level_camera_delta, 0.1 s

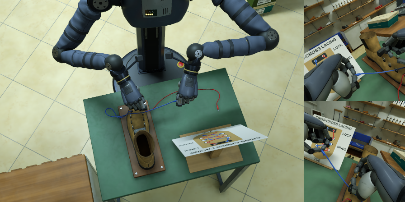R -37 1441 612, 45 87 -20, 21 -32 -92, 5, tips 18 33 107, 18 62 108, 6 43 74, -10 40 66, -21 39 60. L 99 1415 616, -25 94 -23, 3 25 97, 0, tips 18 -38 106, 19 -54 108, 7 -45 63, -10 -43 56, -22 -42 51. Base. Camera 1589, -1 92 40, 100 1 0

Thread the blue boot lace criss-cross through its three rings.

R507497500502499498501t500500500i500500500m500500500r500500500l500500500 L538473504500500500500t501497499i501504498m500500501r500501501l501500501 B500500500
